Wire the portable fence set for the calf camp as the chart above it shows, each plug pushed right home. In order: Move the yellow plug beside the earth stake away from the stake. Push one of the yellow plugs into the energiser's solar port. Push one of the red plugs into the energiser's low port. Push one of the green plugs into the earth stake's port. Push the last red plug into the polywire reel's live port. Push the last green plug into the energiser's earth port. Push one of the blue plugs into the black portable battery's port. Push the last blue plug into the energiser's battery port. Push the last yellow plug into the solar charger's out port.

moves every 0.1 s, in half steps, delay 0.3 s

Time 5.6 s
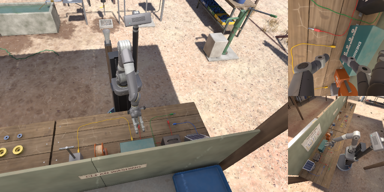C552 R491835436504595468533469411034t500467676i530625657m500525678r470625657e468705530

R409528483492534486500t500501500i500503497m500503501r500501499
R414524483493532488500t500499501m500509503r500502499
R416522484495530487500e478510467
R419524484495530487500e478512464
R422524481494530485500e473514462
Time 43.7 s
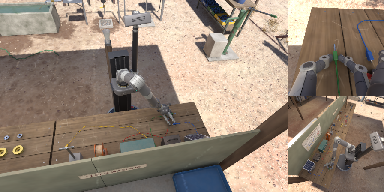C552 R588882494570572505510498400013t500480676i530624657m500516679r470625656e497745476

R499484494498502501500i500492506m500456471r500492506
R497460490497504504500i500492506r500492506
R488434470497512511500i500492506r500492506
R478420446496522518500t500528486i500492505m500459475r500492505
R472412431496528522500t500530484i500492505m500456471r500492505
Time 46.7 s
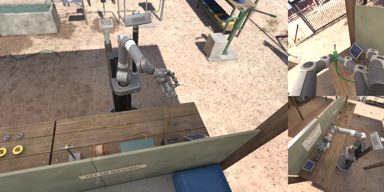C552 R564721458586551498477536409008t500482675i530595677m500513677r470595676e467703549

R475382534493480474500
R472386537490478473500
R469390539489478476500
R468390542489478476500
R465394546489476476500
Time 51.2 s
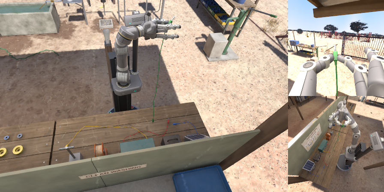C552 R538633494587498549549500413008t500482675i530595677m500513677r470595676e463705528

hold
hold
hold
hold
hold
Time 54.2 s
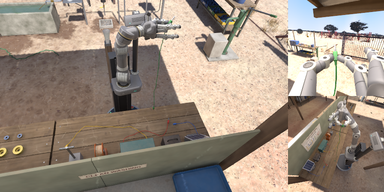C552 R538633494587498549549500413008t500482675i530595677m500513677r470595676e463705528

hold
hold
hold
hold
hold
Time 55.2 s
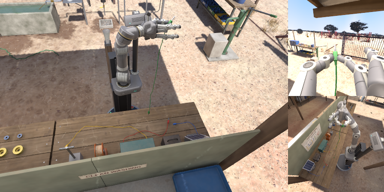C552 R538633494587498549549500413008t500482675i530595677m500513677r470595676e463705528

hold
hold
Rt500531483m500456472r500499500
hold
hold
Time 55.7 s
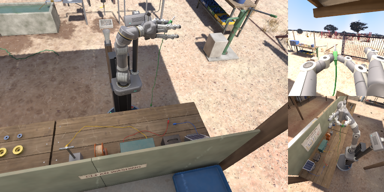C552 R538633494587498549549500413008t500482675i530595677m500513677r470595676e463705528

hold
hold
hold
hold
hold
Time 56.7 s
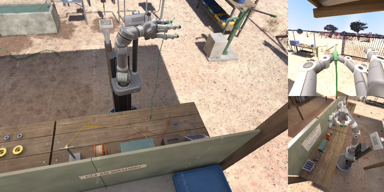C552 R538633494587498549549500413008t500482675i530595677m500513677r470594676e463705528

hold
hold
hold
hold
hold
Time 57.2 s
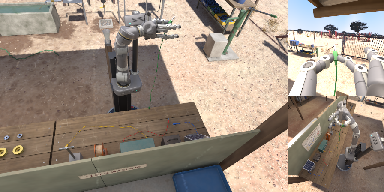C552 R538633494587498549549500413008t500482675i530595677m500513677r470594676e463705528

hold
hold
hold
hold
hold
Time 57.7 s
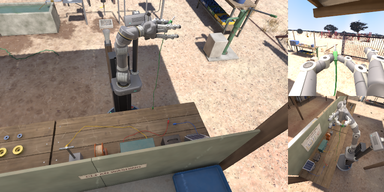C552 R538633494587498549549500413008t500482675i530595677m500513677r470594676e463705528

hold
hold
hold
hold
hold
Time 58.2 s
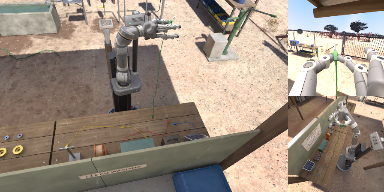C552 R538633494587498549549500413008t500482675i530595677m500513677r470594676e463705528

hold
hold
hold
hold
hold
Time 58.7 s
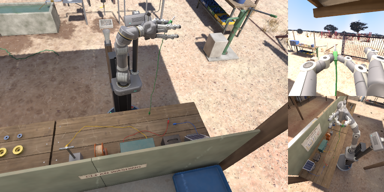C552 R538633494587498549549500413008t500482675i530595677m500513677r470594676e463705528

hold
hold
R504510482
R511520465502502499500
R513526452502506499500
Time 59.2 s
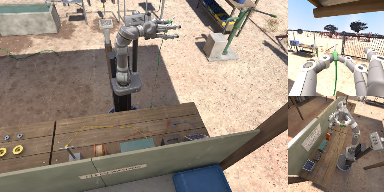C552 R538633494587498549549500413008t500482675i530595677m500513677r470594676e463705528

R511530453501506497500
R501534459501506497500t500529485m500459475
R490542460502510499500t500524488i500497501m500465481r500497502
R468554470502514499500t500519492i500495502m500473487r500494503
R445562482503514496500t500517493m500476489r500496502
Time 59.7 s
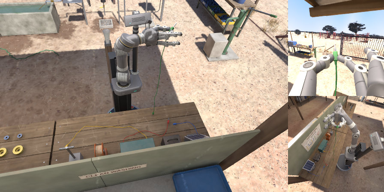C552 R541640484589496546546500411008t500482675i530595677m500513677r470594676e463705527

R433568488503516496500t500521491i500499500m500470485r500499500
R431574485504518498500t500524488i500502499m500466481r500503498
R429576481503516501500t500527486i500503498m500462477
R429576481501516502500t500530484i500503499m500458474r500503499
R429578481501516502500t500531483m500456472r500502499
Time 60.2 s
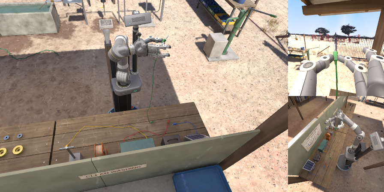C552 R528657477594491532532501405008t500482675i530590678m500514677r470590678e463703542

R431578480502516504500e507500521
R429582477501518506500
R426590472498520510500
R422594469498522510500
R423596466499522512500
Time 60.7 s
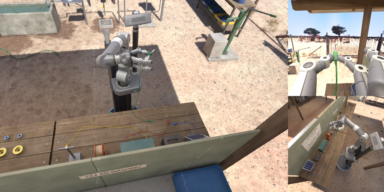C552 R508678471598490515515504401008t500483675i530594677m500514677r470594676e465703554

R426598467500522516500
R429598465500524516500
R427596466500524516500
R427596466502524517500
R427596466502524517500
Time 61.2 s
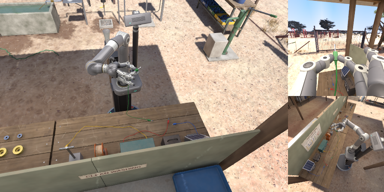C552 R487705462600500492492503400008t500483675i530594677m500514677r470594676e463703555

R429596465502524517500
R429596465504524516500
R427596466506524515500
R427598466506526515500
R427596466506526515500
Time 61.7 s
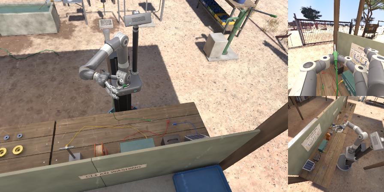C552 R466733452594514470469502405008t500483675i530594677m500514677r470594676e460703550

R429596465506526515500
R429598465506526515500
R429598465508526514500
R429596465508526514500
R428596464508526511500
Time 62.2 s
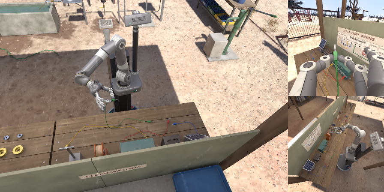C552 R446761442582527450448502415008t500483674i530594677m500514677r470594676e455703541

R428596464508526511500
R428596464509526513500e467514463
R431596464511528512500
R428596464511528512500
R430596463510526510500
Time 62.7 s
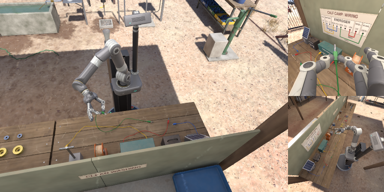C552 R426788432566540436430501429008t500483674i530594677m500514677r470594676e446706529

R429596461510526510500
R430594463512528510500
R430596463512528510500
R431596460512528510500
R431596460514528509500
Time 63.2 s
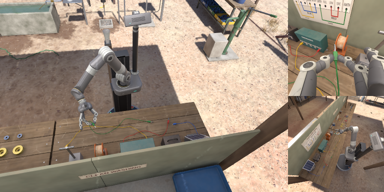C552 R405816422545552427415500448008t500483674i530594677m500514677r470594676e436713515

R429594461513528507500
R429596461513528507500
R431596460513526507500
R434594458513526507500
R437590459512526505500
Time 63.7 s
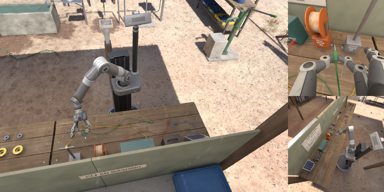C552 R385843412523563426405500470008t500483674i530594677m500514677r470594676e427724498

R457574457509520504500
R478554455505512504500
R496536459501506502500
R505524463
R507512476t500529485m500457473
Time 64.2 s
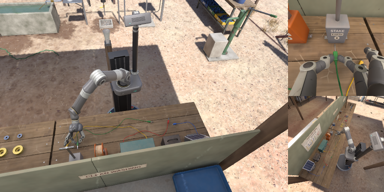C552 R369868401507572431401498489008t500483674i530594677m500514677r470594676e421742481

Rt500524488i500498501m500463479r500498501
R502498499t500519491i500494502m500470485r500494503
Rt500514494i500495502m500478490
R501500497t500514495i500499500m500479491r500499501
R501496488i500503499r500502499
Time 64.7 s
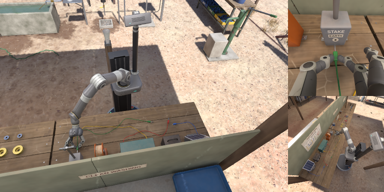C552 R369873395505572431400498491008t500482675i530593677m500514677r470593677e421748476

R498492479499500503500r500504498
R498494476
R502498478i500502499r500503499
R505500479
R506498474
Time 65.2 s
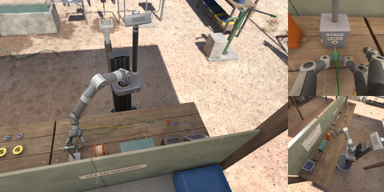C552 R369872392504572431400497491009t500482675i530592677m500514678r470592677e422748475

R506500474
R506500477t500516493m500477489
R506500477t500519491i500501500m500472485
R505500472t500522489m500467482
R507500467t500525488m500463479
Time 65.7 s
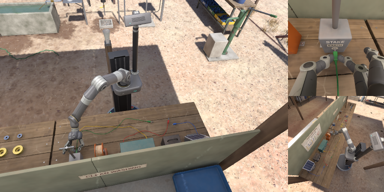C552 R370872386504572431400497491009t500482675i530594677m500514678r470594677e423751473

R509500461t500527486m500458474
R506502469t500530484m500455470
R504500478
R502498487
R499496498
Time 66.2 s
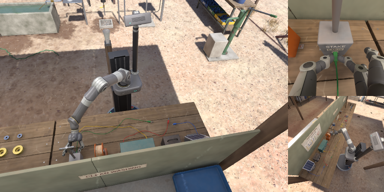C552 R370872383504573431400497491008t500483674i530595677m500514677r470594677e424752472

R498498501
R500498500
hold
hold
Rt500518492m500470485
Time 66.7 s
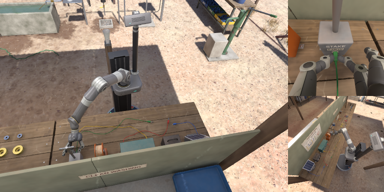C552 R370872383504572431400497491007t500483674i530595677m500514677r470594677e424752472

Rt500503499m500494498
Rt500499500m500501500
Rt500498500m500502500
Rt500497500m500503500
Rt500497500
Rm500502499
Ri500507496m500504500r500507497
Rt500499500i500517491r500517491
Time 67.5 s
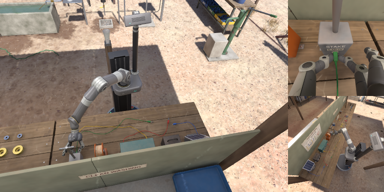C552 R370872383504572431400497491014t500479675i530595677m500517678r470594677e424752472

Rt500498501i500517490m500503501r500517491
R498492505i500516490r500516490
R498476517t500498501i500513491m500501500r500512491
R502462533t500497500i500512491m500503500r500507494
R518460551500496500500t500497500i500508493r500505496
R539464565500490500500r500505496
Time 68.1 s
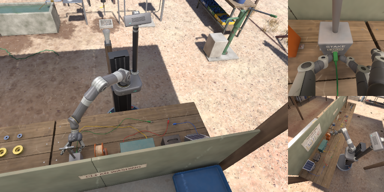C552 R370871383504572431400497491021t500477675i530612667m500521678r470613667e424751472

R560470579502486499500
R575474589502484499500r500505496
R582476594502482499500r500504496
R584478593502480499500
R587480590502478499500r500504496
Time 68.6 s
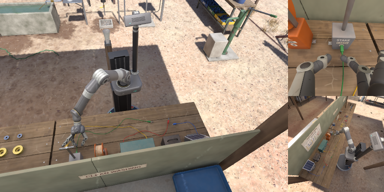C552 R378861399508572431401497485027t500474676i530624657m500524678r470620661e427737482

R593482584504474498500r500503497
R600484576504466498500
R604486567504460498500
R608490558504456498500r500503497
R614492548504450500500
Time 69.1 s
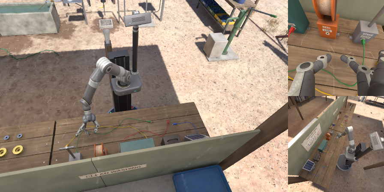C552 R402855424520573434406496467027t500474676i530624657m500524678r470621661e434722497

R620496538504444500500r500503497
R621498531504440500500r500503497
R621500523505436502500r500503497
R622500521505436502500r500503497
R626502519503436501500r500503497
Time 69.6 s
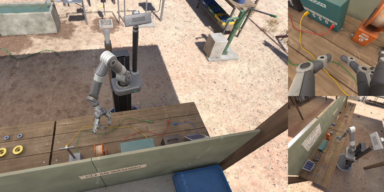C552 R433852439544574450428497431027t500474676i530624657m500524678r470619662e440715505

R626502519503438501500r500504496
R626500519504438503500
R626500519502438504500r500506495
R626500519501438502500
R627500521501440502500
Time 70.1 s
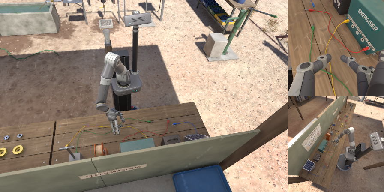C552 R467853446562577485479498402027t500474676i530624657m500524678r470615665e449715502

R627500521499440503500r500505496
R627502521499442503500r500505496
R627506521499444503500r500505496
R624512520498450501500r500505496
R624516520498454501500
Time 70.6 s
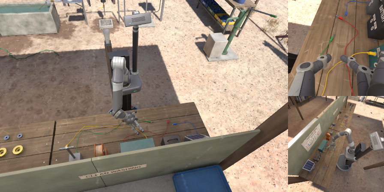C552 R502853452557579523538499407027t500474676i530624657m500524678r470618663e462718495

R624522520498460501500
R624528520498466501500e580546471
R622534521498470501500r500502498
R620540520498476501500
R616542517499480498500
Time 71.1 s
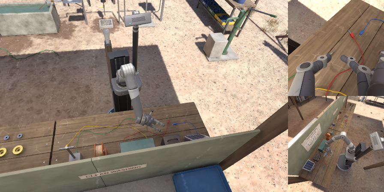C552 R537857458538580546576500435027t500474676i530624657m500524678r470623658e480728486

R610542516499482498500
R596538514497486499500r500503497
R570526512497490499500
R540514506499494498500
R514504501
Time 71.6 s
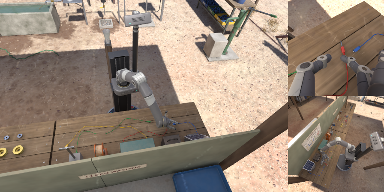C552 R570868464525581554590501456027t500474676i530624657m500524678r470623659e502745479

R502500499
hold
hold
R498520505499498498500
R497540511499496498500
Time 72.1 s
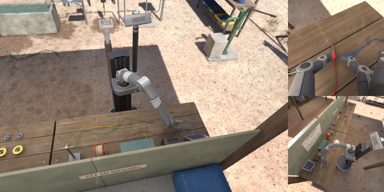C552 R580872466522581555592501461027t500474676i530624657m500524678r470622659e509751478

R497542511
R498532505t500504500m500496500r500502498
R498526501m500495500
R497524499t500504500m500495500
Rt500504500m500495500r500503497
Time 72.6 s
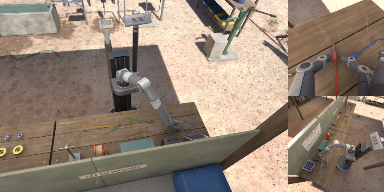C552 R580878468522581555593500463027t500474676i530624657m500524678r470622659e510755477

R500504500497498499500t500504500m500495500
Rt500504500m500495500
Rt500505500m500495500
Rm500495500
Rt500501500m500499500
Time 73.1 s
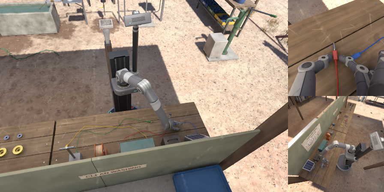C552 R579882468522581555593500463017t500478676i530624657m500518678r470621660e511757476

Rt500512495i500497503m500482491r500502498
R500502500t500524489i500493506m500465480r500498501
R497484499t500533482m500455469r500495504
R491462496499504498500i500492506m500457471r500493505
R461442487496510502500t500527487i500492506m500462477r500494504e472442520
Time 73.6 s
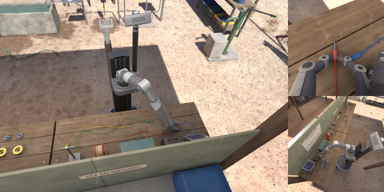C552 R579882468521581554593500464010t500479676i530624658m500512677r470620661e511757476

R431434478495516503500t500521491i500492506m500469483r500493504e452424525
R411432470495520503500t500516494i500492505m500476489r500497502e437420527
R401434467495522503500t500519492i500492505m500472486r500501499e433422531
R397438464495528503500t500523490i500492505m500468482r500505497
R393446466496536505500t500526487i500492505m500463478
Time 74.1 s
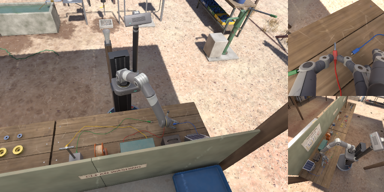C552 R569869464526583549589499455008t500481675i530612667m500512677r470603673e504745480

R388456465497544504500t500525488i500492504m500464479
R387466463497552504500t500520491m500471485r500502499
R390478464499556503500t500514494i500496502m500479490
R394488468501560502500t500518493i500496502m500474487
R400496470501562502500t500521491m500469484r500501499
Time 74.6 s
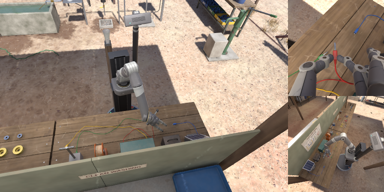C552 R540855454538586534568498427008t500481675i530599675m500512677r470607671e484725490

R404498470500560500500t500524489i500498500m500465480
R407500470500560500500t500527486m500461476
R407500470500562500500t500530484m500458472r500498501
R408500472498562501500t500531484m500456471r500496502
R408500472498562501500t500531484
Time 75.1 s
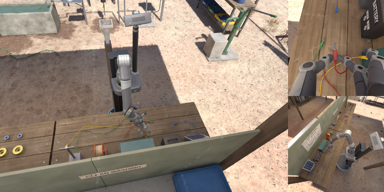C552 R511852444550586507516499401008t500481675i530594677m500512677r470606671e470716500

R410500471500560500500r500496502
R411500468501560502500r500496502
R409502469499562503500
R409502469498562501500r500496502
R403504468498562501500
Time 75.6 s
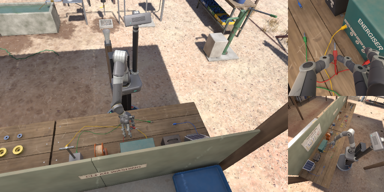C552 R486852435546586477458499409008t500481675i530595676m500512677r470602673e462712507

R399508463498562501500
R393514462497558499500
R391520461496552500500e491518466
R390528459493544499500r500498500
R393534457491536500500
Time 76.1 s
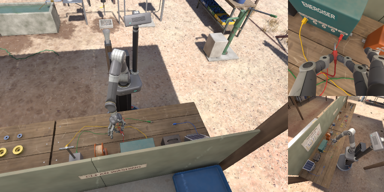C552 R458854426525586455414498449008t500481675i530595676m500512677r470598675e459711508

R392538460491530500500
R400540461491526500500r500499501
R425540458491518500500
R455538458494510501500
R485532463496506502500
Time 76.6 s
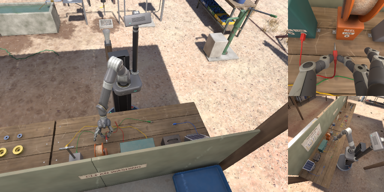C552 R427863415508582444401498484008t500481675i530595676m500512677r470596675e453719495

R502526470
R507514480
Rt500526487i500498501m500461477r500498500
R502500499t500521491i500493503m500468483r500496502
Rt500516494m500476489r500495502
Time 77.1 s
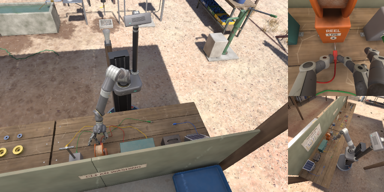C552 R419872406503581441400498492008t500481675i530595676m500512677r470595677e451729482

Rt500514495i500497501m500479491r500497501
R500500500i500502499m500479490r500500499
R500498496500498500500
R503498485500494500500t500515494i500504499r500504499
R504498478500492500500
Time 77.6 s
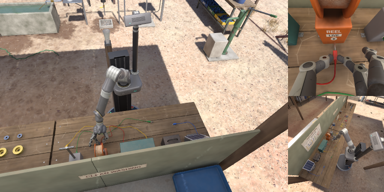C552 R419872405503580441400498492009t500480675i530589678m500513678r470590678e452730481

R503498480
R506500481
R507500476
R506500474
R505500475
